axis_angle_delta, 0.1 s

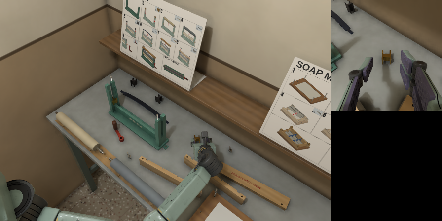R 941 -17 886, 40 71 -58, 87 -49 0, 50. Base. Camera 440 -553 1911, 34 57 -75, 84 -54 -2

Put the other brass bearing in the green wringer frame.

position: 0.4 0.6 -0.5; rotation: -0.49 0.33 -0.81 0.1; gripper: 4.0
